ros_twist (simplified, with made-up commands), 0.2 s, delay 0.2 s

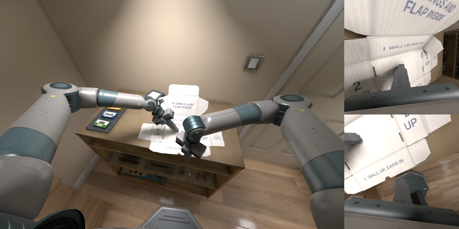R 403 -44 26, 0 0 -100, -58 -82 0, 0. L 594 24 16, 0 -59 -81, -1 -81 59, 0. Base. Camera 134 9 612, 71 7 -70, 10 -100 0

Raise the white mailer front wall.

right_twist: {linear: {x: 0.020, y: -0.006, z: -0.020}, angular: {x: -0.02, y: 0.00, z: -0.02}}
right_gripper: {position: 0.000}
left_twist: {linear: {x: 0.000, y: 0.000, z: 0.000}, angular: {x: 0.00, y: 0.00, z: 0.00}}
left_gripper: {position: 0.000}
cmd_vel: {linear: {x: 0.000, y: 0.000}, angular: {z: 0.00}}
